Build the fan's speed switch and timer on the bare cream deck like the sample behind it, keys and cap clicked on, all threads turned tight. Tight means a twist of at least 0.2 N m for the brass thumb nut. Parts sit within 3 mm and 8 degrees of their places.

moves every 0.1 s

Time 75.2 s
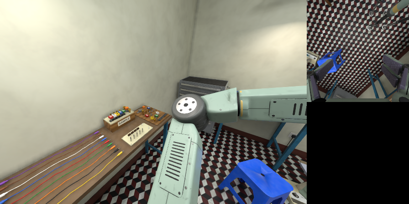C525 R601576276500600500400500502120e527544318 E501525

hold
B502498502
B506494506
B512488512
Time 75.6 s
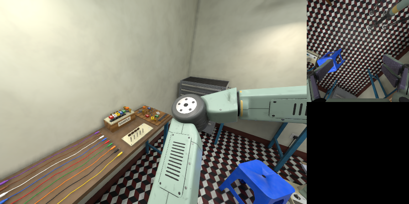C525 R602576276500600500400500502120e527544318 E501525

B519482518
B525477524
B531472530
B536467534
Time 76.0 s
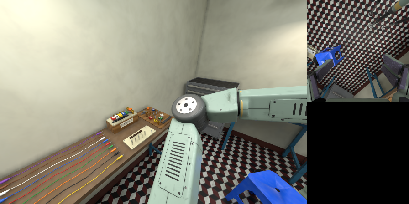C525 R602576276500600500400500502120e527544316 E501525

B540463538
B542461540
B544460543
B546458545
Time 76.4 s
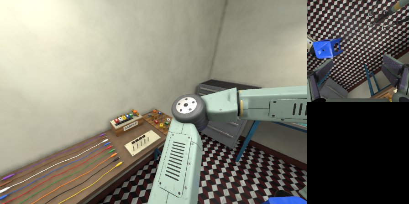C525 R601576276500600500400500502120e527544316 E501525

B546458545
B545459543
B545460543
B542462540
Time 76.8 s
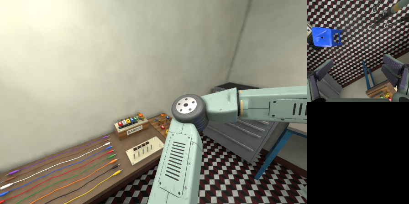C525 R601576276500600499400500502120e526544316 E501525

B538466536
B534469533
B528474528
B523478522
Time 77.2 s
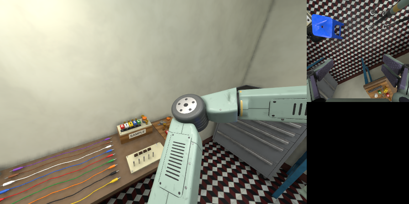C525 R601576276500600499400500502120e527544317 E501525

B517483517
B511490511
B504496505
B502497502
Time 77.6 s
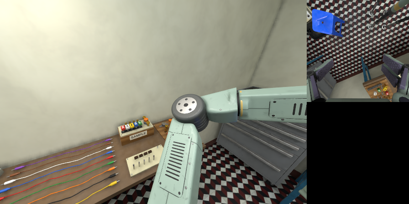C525 R602576276500600499400500502120e527544318 E501525

B502494504
B504488509
B506483513
B508478517
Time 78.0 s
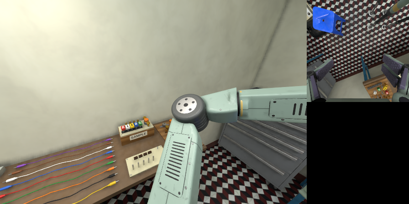C525 R602576276500600500400500502120e527544318 E501525

B510473520
B512470523
B513467526
B515463529
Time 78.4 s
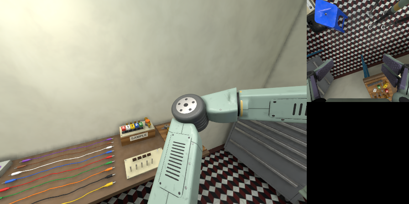C525 R602576276500600500400500502120e526544318 E501525

B516461531
B517458533
B517457534
B518455535
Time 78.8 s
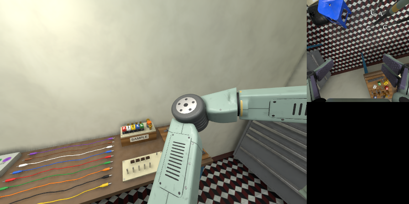C525 R602576276500600500400500502120e526544317 E501525

B518455535
B518455535
B518455535
B517456534
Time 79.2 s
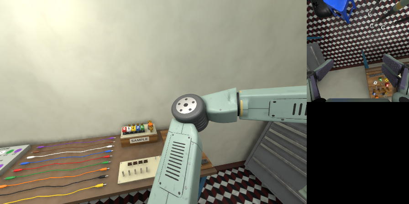C525 R601576276500600500400500502120e526544317 E501525

B516458533
B516460532
B515463529
B513466526
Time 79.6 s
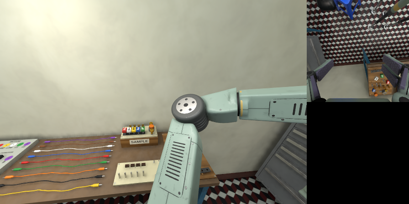C525 R601576276500600499400500502120e526544317 E501525

B512469524
B510474521
B508478517
B507482514
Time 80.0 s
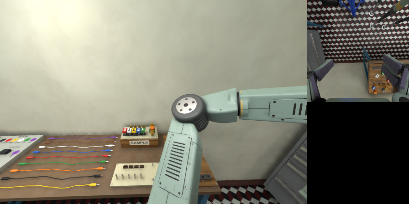C525 R601576276500600499400500502120e526544318 E501525

B505487510
B503492506
hold
hold
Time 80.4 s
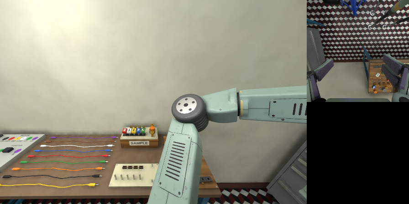C525 R601576276500600500400500502120e527544319 E501525

hold
hold
hold
R500501500
R500505500e500505500
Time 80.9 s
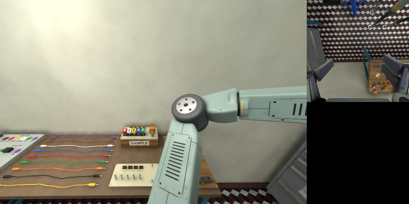C525 R601577276500600500400500502120e527544318 E501525

R500512500e500512500
R500517500e500517500
R500514500e500514500
Re500507500
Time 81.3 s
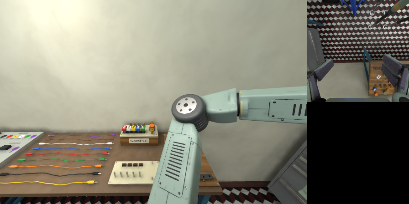C525 R601577276500600500400500502120e527544318 E501525

hold
hold
hold
hold
E496510
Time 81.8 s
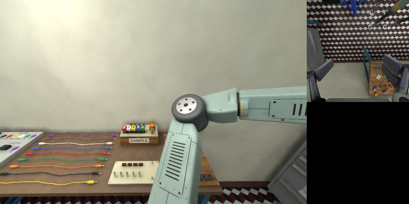C525 R601577276500600500400500502120e527544318 E501525

E487535
E477564
E470582
E472578
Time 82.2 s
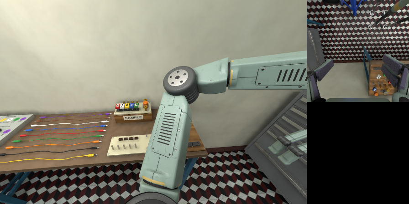C539 R597571286500600500400500493120e519539322 E496539

E481553
hold
hold
hold
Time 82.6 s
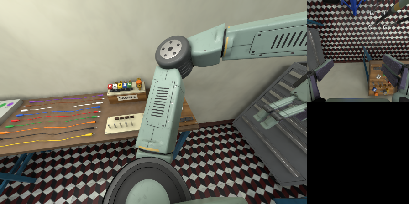C547 R594568292500600500401500489120e514536324 E493547

hold
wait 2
R498500502
R494500505
R484500514
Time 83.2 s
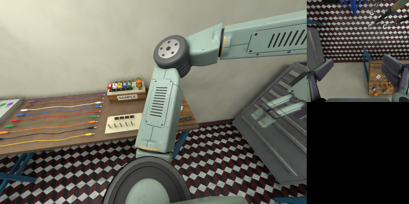C547 R592568293500600500401500489120e513536324 E493547

R474500524
R461500537500499500500
R451500546
R445500550
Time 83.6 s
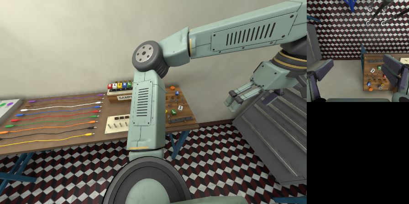C547 R575568309501600500401501488120e497540328 E493547

R442500553500499501500e437507497
R441501554e437504491
R440504554e439499484
R440515555500499501500e442505483
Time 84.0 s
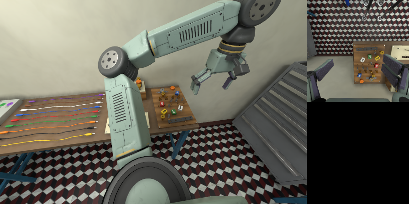C547 R551569331501600499401500487120e471543326 E493547

R442528553e446506480
R449540547e455517486
R457546540501499501500e463517487
R469548529e473513489
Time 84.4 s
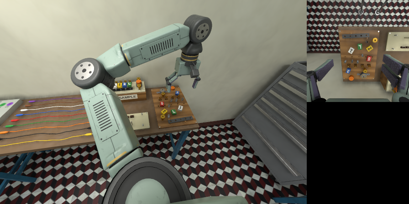C547 R531586350500600499401500485120e452549319 E493547

R481544518e482512493
R492534509
R498521503
R500508500
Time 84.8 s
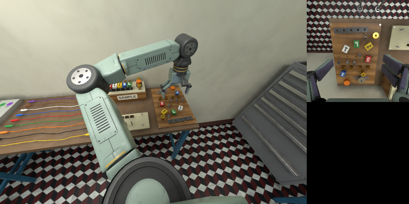C547 R528598353500600500401500486120e447554318 E493547

hold
R500500500
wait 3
R499500501500498500460
R498500504500493499460
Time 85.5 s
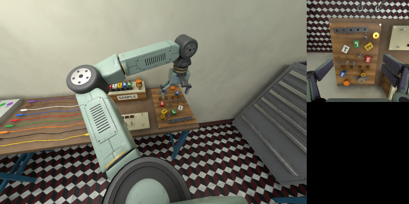C547 R528598353500600500401500484119e446554318 E493547

R494500509500483499460
R489500513500473500460
R485500517500463500460
R483500521500456500460
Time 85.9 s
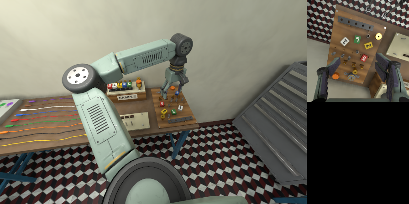C547 R524598358500600500413500451088e445552316 E493547

R482500523501453500460
R482502524501452500460
R482512523500452500460
R482523522500453500460
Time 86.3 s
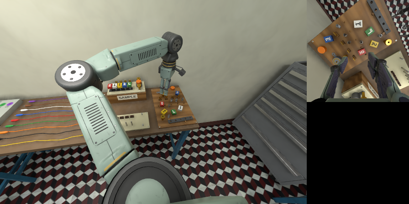C547 R516600368500600500463500407051e444548314 E493547

R484531520500459500464
R487533516501467500500
R492527510501478500500
R496518505501489500500
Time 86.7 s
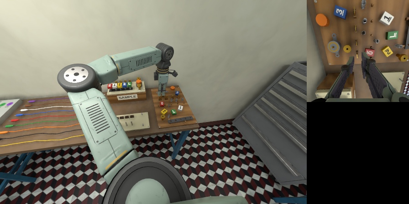C547 R511612374500600500511500401016e443551315 E493547

R499509502
hold
R500500499500500500500
R500499499
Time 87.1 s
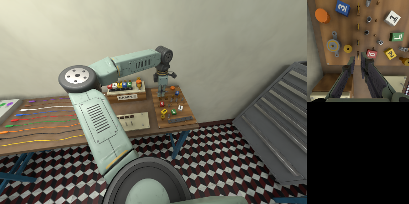C547 R511615375500600500514500401016e443552315 E493547

hold
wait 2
R500502500
R500505500
R500511500
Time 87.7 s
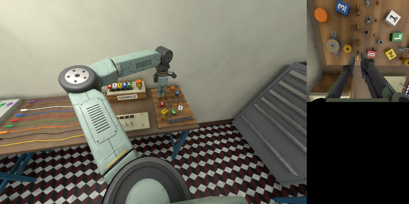C547 R511616375500600500514500401016e443553315 E493547

R500516500
R500516500
R500512500
R500506500
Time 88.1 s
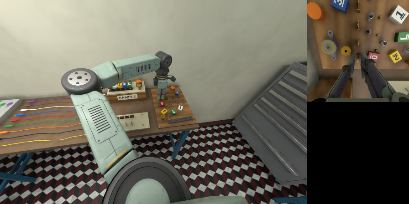C547 R511621375500600500514500401016e442555316 E493547

hold
hold
hold
R500500500500500500484
hold
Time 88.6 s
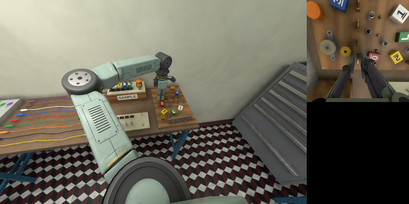C547 R511622375500600500514500401014e442556316 E493547

hold
hold
hold
hold
